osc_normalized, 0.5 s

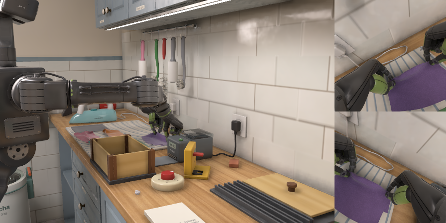R 645 -122 35, -3 26 -97, 96 -27 -10, 0, tips 15 41 124, 16 56 125, 7 45 63, -10 43 57, -22 42 51. L 682 13 37, -17 -20 -97, -96 27 11, 0, tips 16 -40 123, 16 -55 124, 6 -45 63, -10 -43 56, -22 -42 51. Base. Camera -303 -1184 406, 65 74 -17, 75 -66 -1

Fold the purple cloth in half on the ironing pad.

[0.046, -0.015, -0.008, 0.000, 0.000, 0.000, 0.75, -0.007, -0.113, 0.020, -0.009, 0.096, 0.011, -0.006, -0.006, 0.063, 0.001, -0.015, 0.051, 0.003, -0.015, 0.041, 0.053, -0.014, -0.012, 0.000, 0.000, 0.000, 0.74, -0.009, 0.164, 0.038, -0.020, -0.148, 0.038, 0.001, 0.009, 0.040, 0.001, 0.017, 0.046, 0.005, 0.018, 0.048, 0.000, 0.000, 0.000]
